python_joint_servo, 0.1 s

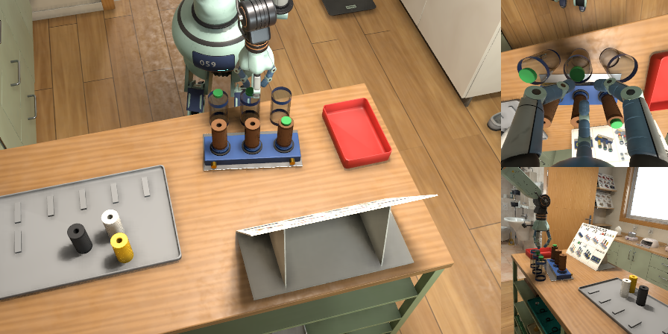R joints -25 7 111 -4 54 -42, 369 171 167, 0 0 -100, 36 93 0, 35, tips 0 -25 147, 22 13 147, -22 12 147. Torso joints 269. Base. Camera 1392 249 1276, -56 -5 -83, -10 99 1
arm.servo_j([-0.436, 0.116, 1.943, -0.074, 0.951, -0.727])
arm.gripper.move(0.035)
arm.move_thumb(0.000, -0.025, 0.147)
arm.move_index(0.022, 0.013, 0.147)
arm.move_middle(-0.022, 0.012, 0.147)
torso.move(0.269)
base.move(0.000, 0.000, 0.000)

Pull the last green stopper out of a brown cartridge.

arm.servo_j([-0.476, 0.215, 1.767, -0.076, 1.031, -0.691])
arm.gripper.move(0.034)
arm.move_index(0.022, 0.012, 0.147)
arm.move_middle(-0.023, 0.012, 0.147)
